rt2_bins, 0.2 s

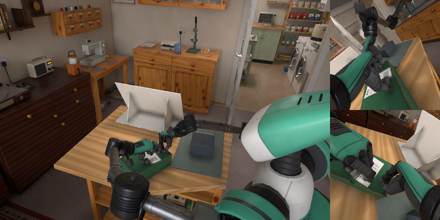R 563 -52 86, 2 23 -97, 100 -7 0, 0, tips 13 40 122, 23 48 125, 4 48 124, -10 41 60, -22 40 55. L 547 24 90, -12 -44 -89, 23 86 -45, 27, tips 16 -18 106, 16 -76 107, 6 -44 74, -10 -40 66, -22 -39 60. Base. Camera -7 564 791, 59 -64 -49, -72 -69 3

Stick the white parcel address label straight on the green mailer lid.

0 128 128 128 128 128 128 255 128 128 128 128 128 128 128 128 128 128 128 128 128 128 128 128 126 125 140 124 128 184 128 128 128 128 128 128 128 128 128 128 128 128 128 128 128 128 128 128
